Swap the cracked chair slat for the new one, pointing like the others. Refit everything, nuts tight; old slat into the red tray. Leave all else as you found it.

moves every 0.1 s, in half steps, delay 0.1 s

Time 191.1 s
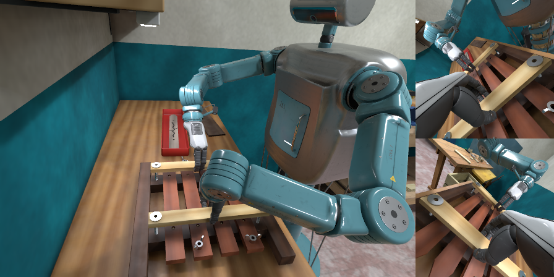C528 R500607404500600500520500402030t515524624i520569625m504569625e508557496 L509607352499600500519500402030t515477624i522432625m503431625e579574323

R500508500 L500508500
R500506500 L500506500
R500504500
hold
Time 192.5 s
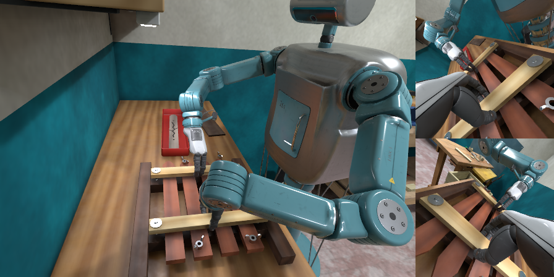C528 R500612404500600500520500402030t515524624i520569625m504569625e509560496 L509613352499600500520500402030t515477624i522432625m503431626e580576324

R500504500 L500506500
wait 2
R500500500t501520495i500487497m500493499 Lt501480495i499512497m501507498
Rt500507499i500496499m500498500 Lt500493499i500504499m500502499
Rt500499500i500501500m500501500 Lt500501500i500499500m500499500
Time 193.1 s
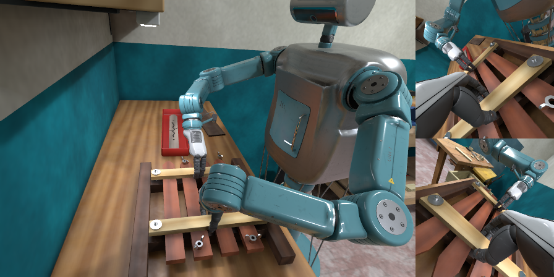C528 R500614403500600500519500402031t515524624i520569625m504570626e509560496 L509614352499600500520500402030t515477624i521432625m504431626e580576324

Rt500499500i500501500 Lt500501500i500499500
Rt500499500i500502500m500502500 Lt500502500i500498500m500498500
Rt500498500i500502500m500502500 Lt500502500i500498500m500498500
Rt500495500i500505500m500506500 Lt500505500i500494500m500493500
Rm500504500 Lm500493500
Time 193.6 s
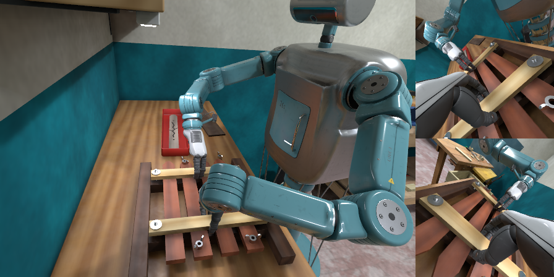C528 R500614403500600500519500402036t515521624i520572625m504572626e509560496 L509614352499600499520500402036t515480624i521429625m503429626e580576324

Lt500502500m501493500
Rt501499500
Ri501500500
R500496500 L500498500
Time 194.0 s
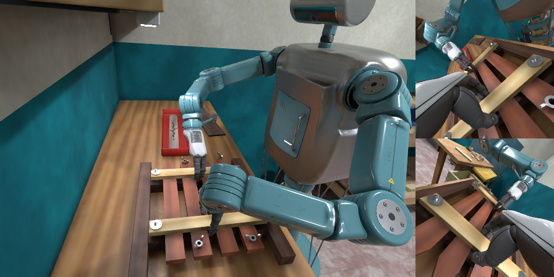C528 R500614404500600500519500402044t515517624i520576625m504576626e509560496 L509614352499600500520500402045t515483624i521424626m504422625e580576324

R500490500 L500492500
R499480502e493484506 L500480500m500501500
R498470504500504500500 L499470497500498500500m500502500
R493470506500516500500 L497470492500490500500
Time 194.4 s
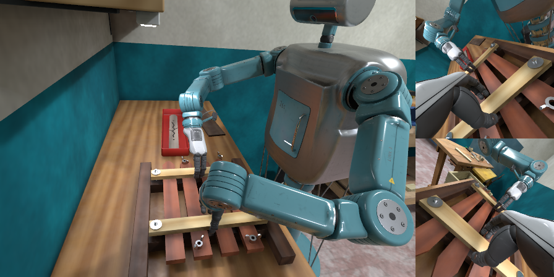C528 R500612404500600500519500402044t515517624i521576625m504576626e508559496 L509612352499600499520500402045t515483624i521424626m504421625e580576324

R488476512500532500500 L495476487500480500500m500502500
R482486521500546500500 L492484479502466501500
R480494526500554500500 L488490471502456501500
R477498527500556500500 L486498466501452498500
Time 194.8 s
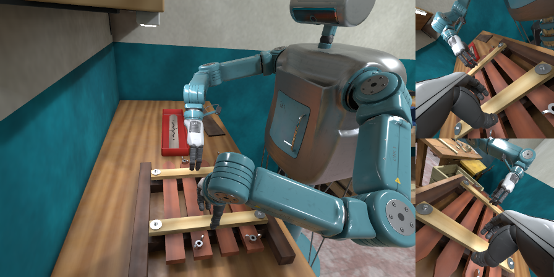C528 R497606406500600500498500400044t515517624i521576625m504576626e507555501 L508607349499600500534500406044t515483624i521424626m504424625e582574322

R478500525500558500500 L486500466501450498500
R478502525500558500500 L485500463500448500500
R477500527500558500500 L486500461500448500500
R475500528500554500500 L487502464500456500500
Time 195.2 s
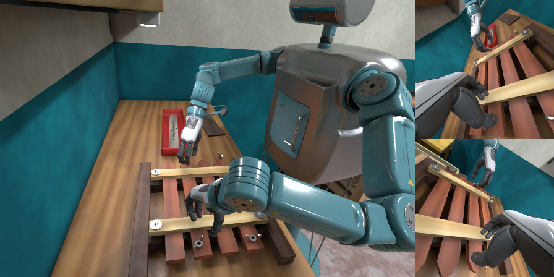C528 R492606412500600500457500410044t515517624i521576625m504576626e508556507 L505606342500600500566500425044t515483624i521424626m504424625e588574319

R477504529500546500500 L487506468500466500500
R482510521500528500500 L491508476499482502500
R491512511 L495512487
R496510505 L498510495500500500500
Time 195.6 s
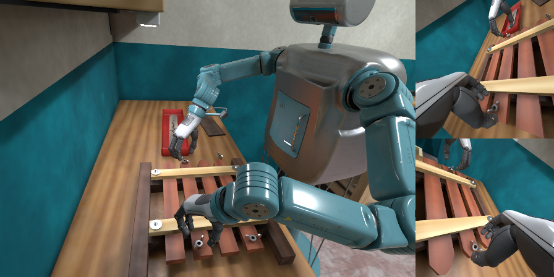C528 R487607418500600500430500429044t515517624i521576625m504576626e509559509 L502607335500600500583500444044t515483624i521424626m504424625e591574319

hold
hold
hold
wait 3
R500512500t500506500i500494500m500494500 L502512501t501494500i500506500m500506500
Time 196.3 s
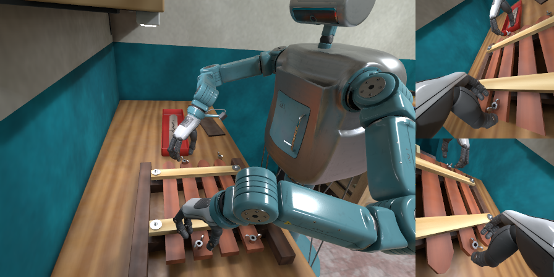C528 R487608418500600500430500429044t515517624i521576625m504576626e509559509 L502608335500600500583500444044t515483624i521424626m504424625e590574319

R499522502t500511500i500489500m500488500e502504501 L501522503t501489500i500512500m500511500
R499524502t500512500i500488500m500487500 L499524502t500488500i500513500m500512500
R497518501t500511500i500487500m500487500 L497518501t500489500i500513500m500512500
R500516500t500510500i500494500m500494500 L500514500t500490500i500506500m500505500
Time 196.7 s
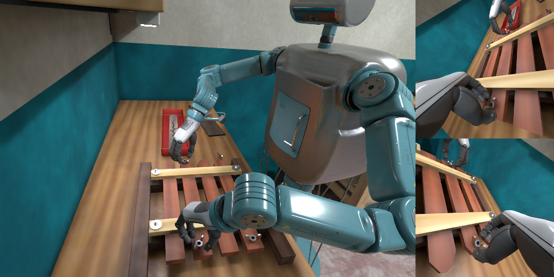C528 R487612419500600500430500429026t515526624i521567626m504566626e510560509 L502612335500600500583500444026t515474624i521434626m504433626e591576320

Rt500503500i500494500m500495500 L500510500t500497500i500506500m500506500
R501504498 Lt500499500i500502500m500504500
Rt500501499i499496499m500498499 Lt500498499i499505499m500502499
Rt501507498i499495498m500498499 Lt501493498i499506498m500501499
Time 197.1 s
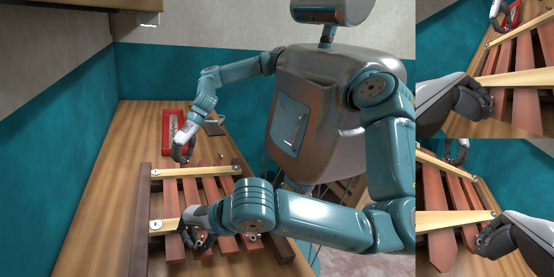C528 R487614418500600500430500429013t515531625i522559626m504558626e510561509 L502614335500600500583501444012t515469625i522441626m504442626e591576320

Rt501511497i499493497m500497498 Lt501490497i499508497m500501499
Rt501510497 Lm500501499
Ri500492497m500497499 Lt501490497i500509497m500503499
Ri500492498
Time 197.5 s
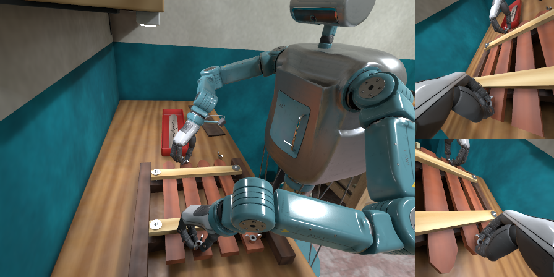C528 R487614418500600500430500429009t515533624i521559625m504555624e510562509 L502614335500600500583501444010t515467624i521441626m504443624e591576320

hold
hold
hold
R502498501 L500496500
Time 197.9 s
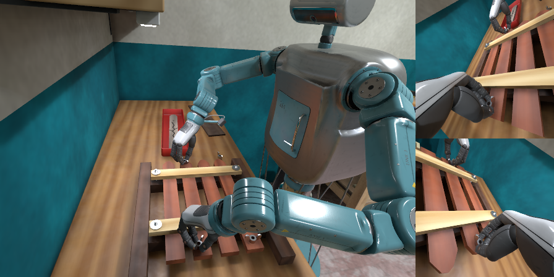C528 R487614418500600500430500429008t515534624i521559626m504554624e510561509 L502614335500600500583501444008t514466624i522441626m504445624e591576320

R502490501 L500490500498498499500
R500474500 L500474500
R496460498 L499462502500498500500
R492460494 L490460502500496500500
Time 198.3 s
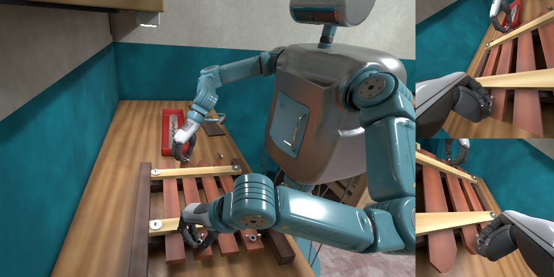C528 R487610419500600500430500429008t515534624i522559626m504554624e509559509 L502610335500600499584500445008t514466624i522441626m504445624e591575319

R487468486 L480466507500494500500t503491498
R474478474 L468480513500494500500
R464490463498498499500 L455490518500494500500
R452496453 L440496522500492500500
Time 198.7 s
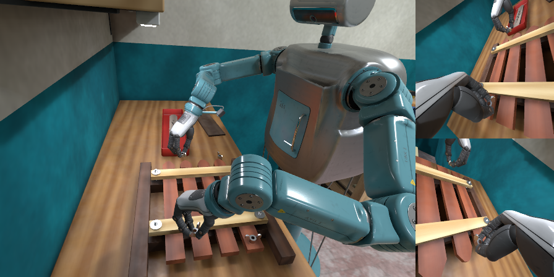C528 R483604414500600500430500429008t515534624i522559626m504554624e508557504 L497604337500600499586500449008t515466624i522441626m504445624e584574321

R445498446499498502500e495486437 L432498525500490500500
R447498447 L432500525500490500500
R452498453 L438500523500492500500
R460500461500498500500 L450500520499494502500
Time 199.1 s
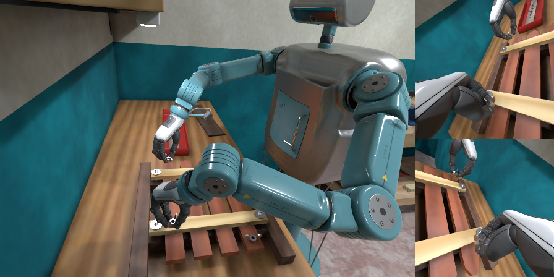C528 R473604405500600500431500428008t515534624i522559626m504554624e507555494 L485604341501600500589499454008t515466624i522441626m504445624e573574326

R470502470 L463502515499496502500
R482508481t503508498i499491497 L479510508
R492514492 L491514505500498500500
R499512497 L497510501
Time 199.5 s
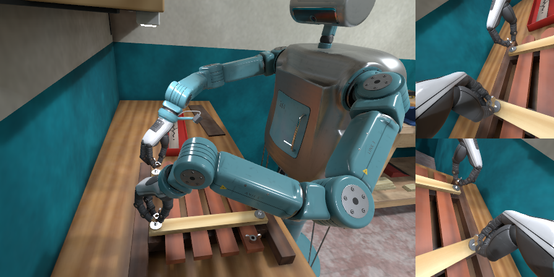C528 R466604398500600500432500427008t515534624i522559626m504554624e508554484 L476605345500600500590499457008t515466624i522441626m504445624e566573331

R500506500499500502500 L500504500
L500500500499500502500
hold
hold
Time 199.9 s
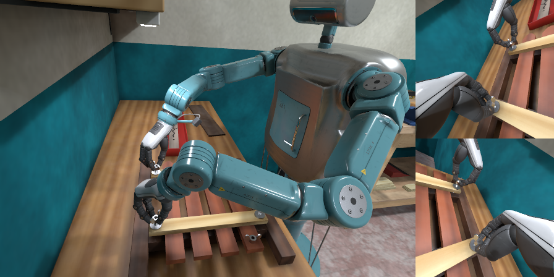C528 R466606398500600500432500427008t516533624i521559626m504554624e508555484 L476606345500600499590500457008t515466624i522441626m504445624e566574331

hold
hold
R497500501495500502500 L500502500
R497500503490500502500
R498502504492500503500 L499502502t503491497i498510496
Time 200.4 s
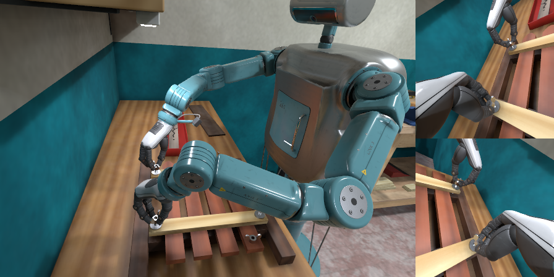C528 R466606398499600497432497427008t516533624i521559626m504554624e508555485 L476606345500600499591500457008t515466624i522441626m504445624e566574331

R499504502 L499504502
R500506500500500500500 L500506500
R503508499 L501506498
R503508499 L500506500
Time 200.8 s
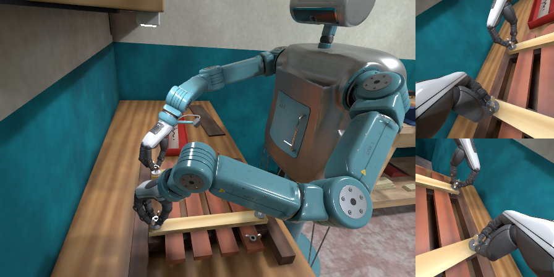C528 R465607398498600495432495427008t516533624i521559626m504554624e508557487 L476607345500600499590500457009t516467624i520441625m504445624e566574331

R500506500500502500500 L500506500500502500500
R500504500500516500500t501508498 L500504500500514500500
R502502501500530500500 L500502500502530501500
R502502501500536500500 L500502500500536500500
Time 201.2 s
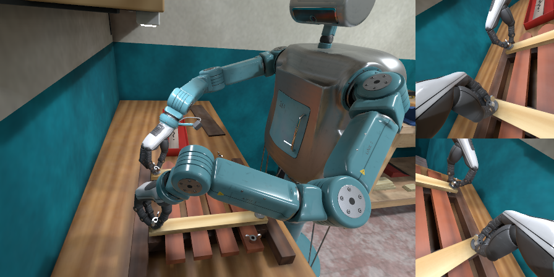C528 R466608398497600495424495435008t515534624i521559626m504554624e509558486 L476608345500600500585500448009t517467624i520441625m504445624e565573332

R501500503500538500500e503498484 L500502500500538500500
R501500503500538500500 L499500502500538500500t499491498i500510497
R502500501502536501500 L499500502501536498500
R502500501502534501500 L502500501500532500500
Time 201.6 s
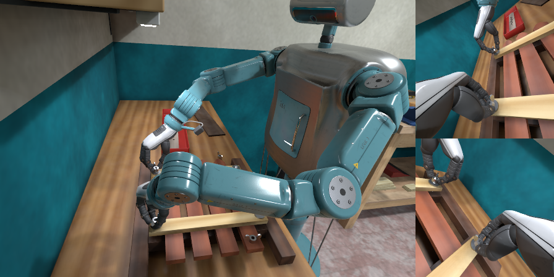C528 R466608398496600496410495456008t515534624i521559626m504554624e510558483 L476608345500600500570500429009t517467624i520441626m504445624e561571333

R502502501500528500500 L502502501500528500500
R502500501500516500500 L500502500498518499500
hold
L500502500500500500500
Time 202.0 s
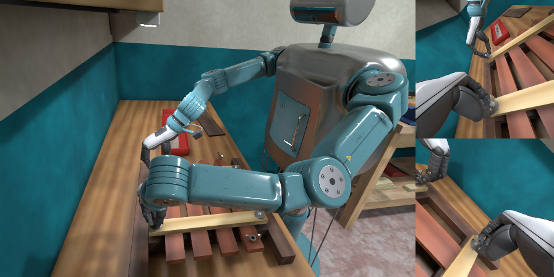C528 R466608398496600497404495471008t515534624i521559626m504554624e511558478 L476608345500600500557500418009t516467624i520441626m504445624e556567336

hold
Rt502505499i499493498 Lt500493498i500507498
Rt501502500i500498499 Lt500498499i500503499
R500502500t500499500i500501500m500501500 Lt500501500i500499500m500499500
Rt500499500i500501500m500502500 Lt500501500i500499500m500498500
Rt500498500i500502500m500503500 Lt500502500i500498500m500497500
R500500500t500497500i500502500m500503500 Lt500503500i500498500m500497500
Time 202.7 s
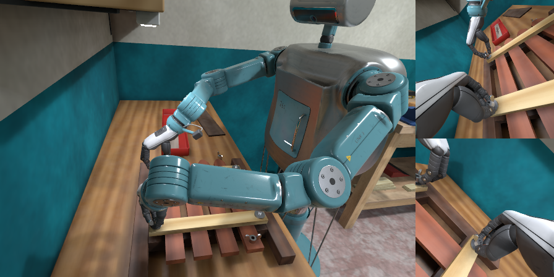C528 R466608398496600497404495471011t515532624i522561626m504556624e511558478 L476608345500600500557500418012t516468624i521439626m504444624e556567336

R499500497501500498500t500494500i500507500m500508501 L497500501t500506500i500493500m500493501
R494498478502500494500t500489500i500511499m500514501 L486498503t500510500i500489499m500487501
R490496459506500492500m500513501e513472438 L473496506t499508500m500487501
R477496457t501494500e517464431 L464496513
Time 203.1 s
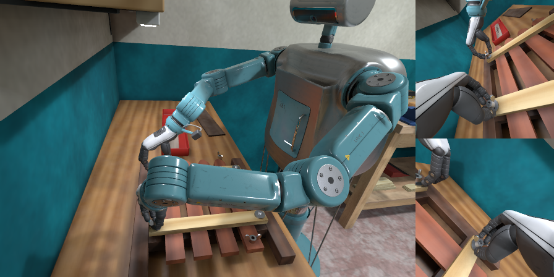C528 R466608397498600498404497471024t515527624i522567626m504563625e512558475 L475608346500600500557500418023t516473624i521433626m504437624e555566337

R463496469m500504500e519472441 L466498524
R457498493 L476498540
R456500512t501503500 L493500547
R467500531t500505500 L515500541t500495499
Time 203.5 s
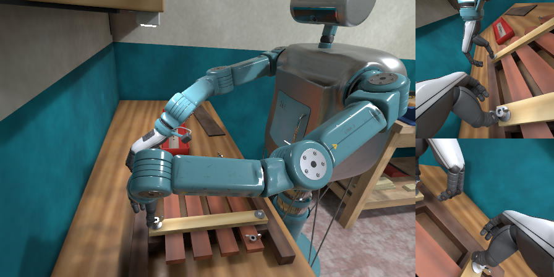C528 R459608390500600500404500471040t515518625i522573625m504572625e515552463 L468608350500600500557500418040t515483625i521428625m504428625e548562342

R486500544 L536500528t502494499
R509500545t497505499 L545500506
R529502539 L545500487501500498500t506497500
R542502518t495500500 L530502465
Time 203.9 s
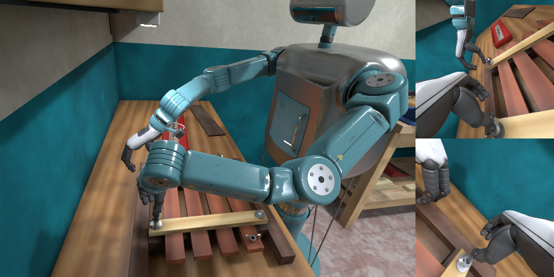C528 R456608397500600500404500471034t518524624i522573625m504572625e512553471 L474608356499600500557500418033t511476623i521427625m504428625e555569339

R546502494t496497500 L511502455t505503501
R538502468t498495501 L487502455t502504501
R519502456t500494501 L466500468t500505501
R494502454t502494501 L456500492t498505501
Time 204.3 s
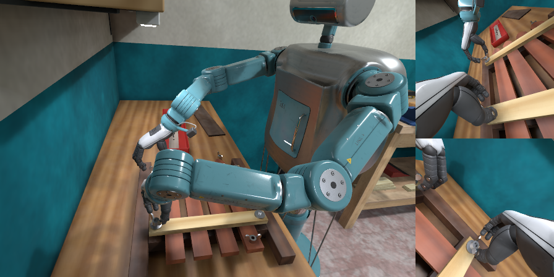C528 R464608398499600500404499471033t512525623i522573625m504572625e511555475 L476608348500600500557500418032t519475624i521428625m504428625e556568336

R473500460t505497501 L456500512t495504500
R460498481t506500500 L469500532t494501500
R455500504t506503500 L487500546t494497500
R464500528t504505499 L509498545t496495499
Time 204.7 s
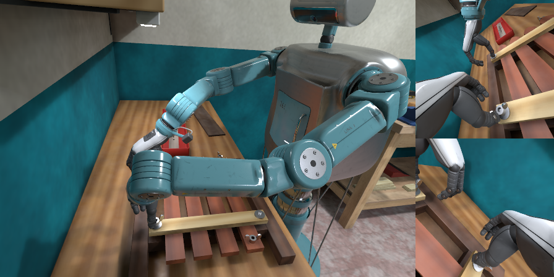C528 R459608390500600500404500471043t515515625i522573625m504572625e516553463 L468608350501600500557500418043t516485625i521427625m504428625e548563343

R479500543t501507499e477498544 L530500537t499492499
R502500546t499507499 L545500517t503493499
R523500543t496506500 L548500499t509495500e546526463
R542502524t494502500 L537502475t510499501
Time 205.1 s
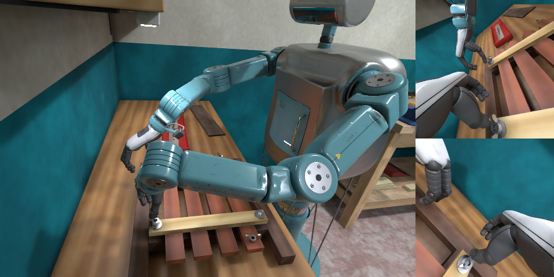C528 R456608397500600500404500471036t521522624i522573625m504573625e512553470 L473608355500600500557500418035t507477623i521427625m504428625e554569339

R548504501t493498500 L520504459t509502501
R540506473t494495501 L494504454t507504502
R524504458t497493501 L473502462t503506501
R501502452t501493501 L461502485t500506501
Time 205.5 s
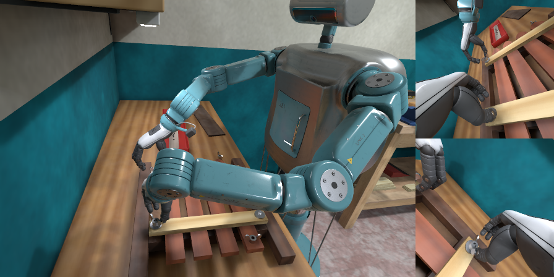C528 R463608398499600500404499472032t512526623i522573625m504573625e511554475 L476608349500600500557500418031t519474624i521427625m504428625e557568336

R479502458t504496501 L456500505t496505501
R462500477t506499500 L465500526t494502500
R454500500t506503500 L477500543t493498500
R462500523t505505500 L501500548t494495499
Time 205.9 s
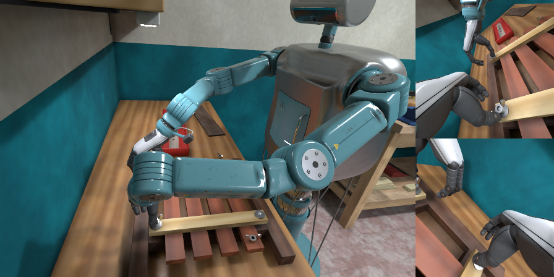C528 R459608390500600500404500471043t513515625i522573625m504573625e516552463 L469608349501600500557500418043t518486625i521427625m504428625e548562343

R476500540t502507500 L522500544t498492499
R497500547t500508499 L540502524t502491499
R520500544t497507499e474504565 L549502503t507493500
R538502527t495503499 L543502481t508496500
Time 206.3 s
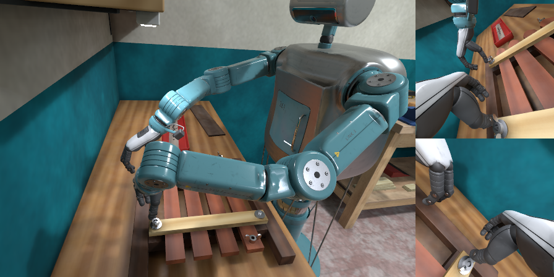C528 R456608396500600499404500471037t521521625i522573625m504573625e513553469 L472608355500600500557500418037t508479624i521427625m504428625e553568340

R547504507t494499500 L528504464t509500501
R543506481t494495501 L504504456t507504501
R530506461t496493501 L481504459t504506501
R505504452t500492501 L464500478t500506501
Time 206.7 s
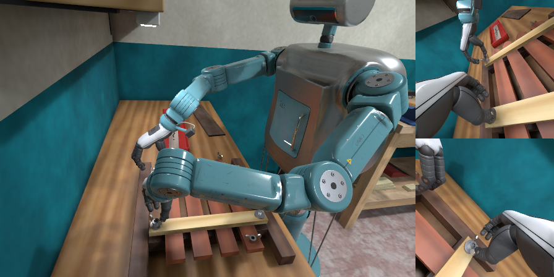C528 R463608399499600500404499472030t513528623i522573625m504573625e511554475 L477608350500600500557500418030t518473624i521427625m504428625e557569336

R485502454t504494501 L456500496t497506501
R466500472t506498501 L461500520t494503500
R455500494t507502500 L473500538t493500500
R459500519t505505500 L493500547t494496499
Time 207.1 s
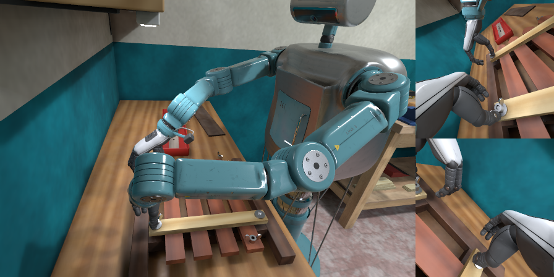C528 R461608390500600500404500471043t512515625i522573625m504573625e515553464 L470609348501600500557500418041t520484625i521427625m504428625e549562342

R473500536t503507500 L515500546t497493499
R494502545t500508499 L537502531t500491499
R515502546t497507499 L547502512t505492500
R536502533t495504499e478506556 L546502489t509496501
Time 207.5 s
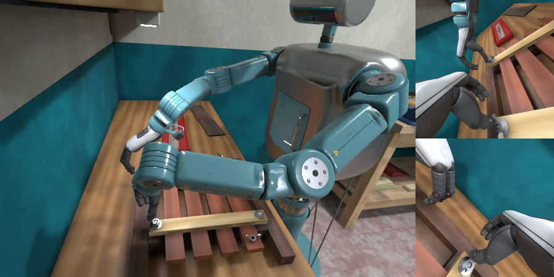C528 R455608396500600499404500471038t521520625i522573625m504573625e513553468 L471609355500600499557500418037t506480623i521427625m504428625e552567341

R547504512t493500500 L533502469t509499501
R544504484t494496501 L510504456t508503501
R533504464t496494501 L490504457t505505501
R514502458t500494501 L473502471t502507501
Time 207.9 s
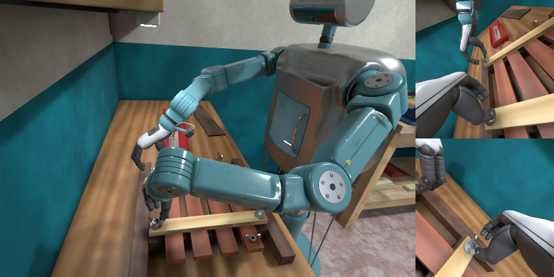C528 R464608398499600500404499472032t512526624i522573625m504573625e511555474 L477609349500600500557500418031t519473624i521427625m504428625e556568336

R495502461t503495501 L464500487t498506501
R482500471t505497501 L469500502t496506500
R480500481t506500500 L476500509t494503500
R487500490t506503500 Lt493500499
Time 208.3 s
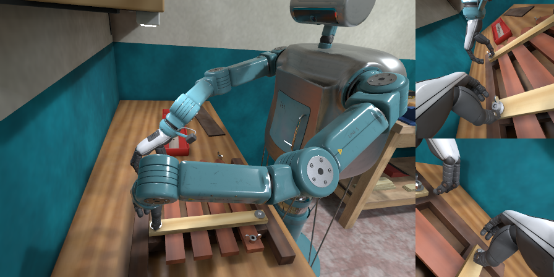C528 R462609391500600500404500471042t511516625i522573625m504573625e515554465 L471609347501600500557500418040t521483625i521427625m504428625e550563341

Rt505505499 L493500506t492497499
Rt504507499 L497500503t493495499
Rt503508499 Lt494494499
Rt502508499 Lt495493499
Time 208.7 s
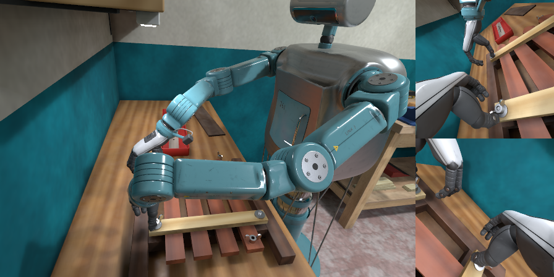C528 R462609390500600500404500471041t516517625i522573625m504573625e515554465 L470609347500600500557500418042t516484625i521427625m504428625e549563341

Lt497492499
Rt500507499
Lt499493499
Rt498506500 Lt500493500
